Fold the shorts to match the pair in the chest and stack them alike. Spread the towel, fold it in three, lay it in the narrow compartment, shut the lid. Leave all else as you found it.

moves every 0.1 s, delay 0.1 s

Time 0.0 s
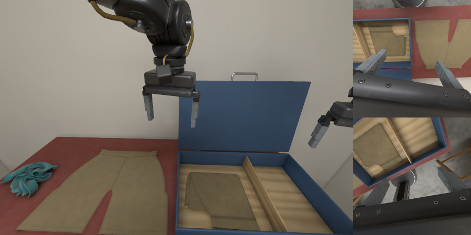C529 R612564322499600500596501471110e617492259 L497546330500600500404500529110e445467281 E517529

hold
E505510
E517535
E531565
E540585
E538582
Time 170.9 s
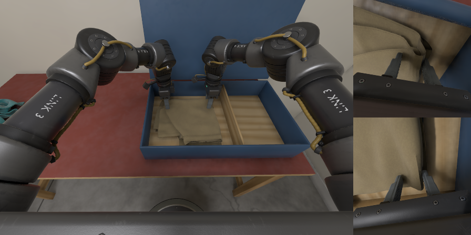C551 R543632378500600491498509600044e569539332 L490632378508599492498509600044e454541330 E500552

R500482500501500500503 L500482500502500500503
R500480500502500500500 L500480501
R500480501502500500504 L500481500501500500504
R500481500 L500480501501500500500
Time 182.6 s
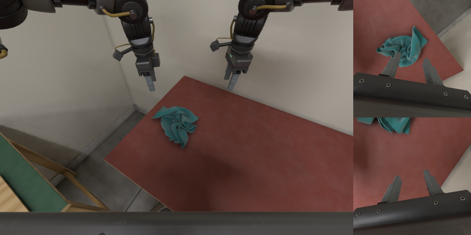C551 R554587364500600500498500600051e592504318 L477588363508600500499500600051e426505321 E500552

R500501501
hold
hold
hold
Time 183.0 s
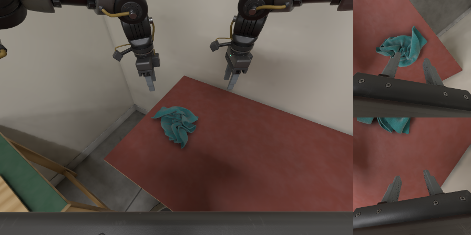C551 R553587364500600499498501600051e591504317 L477588363508600501498500600051e426505321 E500552

hold
hold
R494506502499504500497 L498506501500496501500
R487514505499508501500 L495513502500492502500
R479523507498512501500 L492522503499488502500
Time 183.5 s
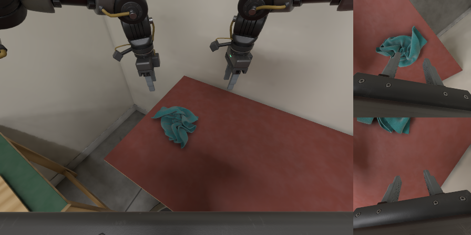C551 R552588365500600499501501600051e589506319 L477589363508600501495499600051e426507322 E500552

R476528510498514501497 L491528504499485503500
R475532509498516501500 L491531504499483503500
R476533509498516501497 L493532503499483504500
R479534507498516502500 L495533502499484503500
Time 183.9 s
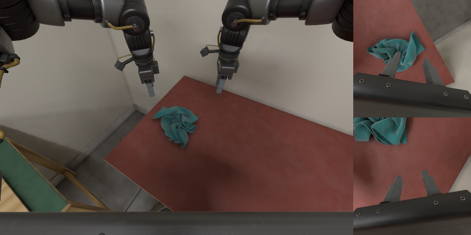C551 R544599368499600496519504598041e582515325 L474599364504600501476500597051e426514325 E500552

R481534506497516502500 L497534501499484503500
R484536505497515501500 L498535501499485502500
R484537504497513501497 L499536501500487501500e503522507
R486538503496511501500 L500538501500489501500
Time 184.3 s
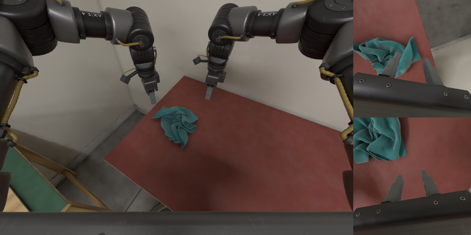C551 R537612370496600493538508592038e576526329 L473612365500600500457500590051e427523328 E500552

R488537502496510502500 L501538501500490500500
R491532502497508501500 L502532501500491500500
R494525502498507501500 L501524502501493500500
R497514501 L501513501
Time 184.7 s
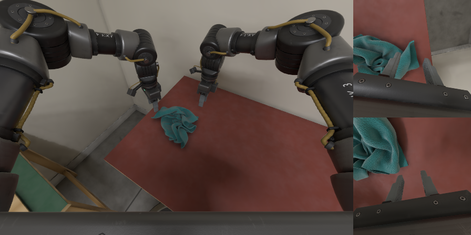C551 R533625371493599489549513586039e571537331 L473625365500600499446500584051e429532330 E500552

R499505499
hold
R500499499
hold
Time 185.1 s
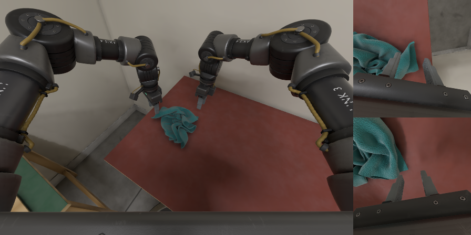C551 R532628371493599488551514585039e571538332 L473628366500600500444500583051e429533331 E500552

R499501500500499500500 L499502500500500500497
R498504499500497500500 L499504500
R497507498501495500497 L500508499500500500495
R496510497502494500500e499500500 L500511499
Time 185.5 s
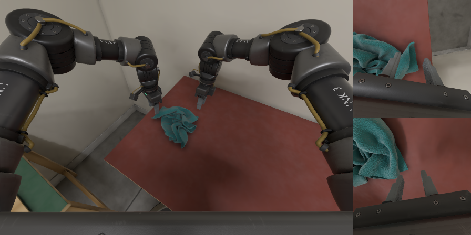C551 R532629371493599488549514586039e571539332 L473628366500600500444500583046e429534331 E500552

R495512497502493500500 L500513498
R495513497502492500500 L500513499
R496513497502492500500 L500513499499500499496
R498513498502493500500 L500513499
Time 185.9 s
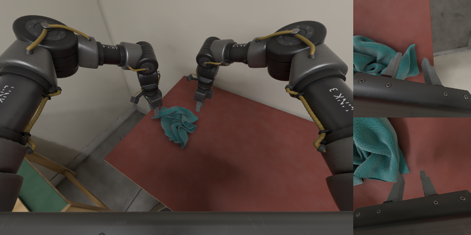C551 R530633370494599490541512590036e570540332 L473633365500600500444500583042e429537331 E500552

R499514499501495500500 L500514499
R500516499 L500514500
R500515499 L500513500
R499512498 L500511500
